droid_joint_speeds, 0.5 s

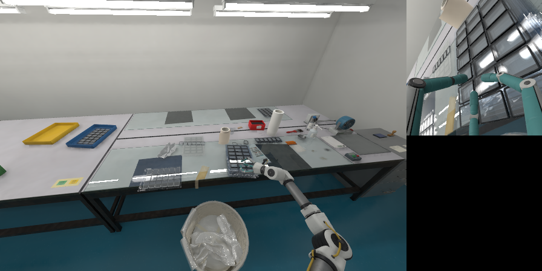R joints -46 74 68 71 -74 38 -29, 585 -830 134, 82 -24 -52, -49 17 -86, 28, tips 0 -20 200, 18 10 200, -18 10 200. Torso joints 163. Base. Head -45 35. Camera 268 -75 943, 58 -58 -57, -70 -71 0

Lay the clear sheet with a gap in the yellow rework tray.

[-0.04, -0.47, 0.03, 0.58, -0.09, -0.28, 0.34, 0.84, 0.000, 0.000, 0.000, 0.000, 0.000, 0.000, 0.000, 0.000, 0.000, 0.000, 0.000, 0.000, 0.000, 0.00, 0.00]
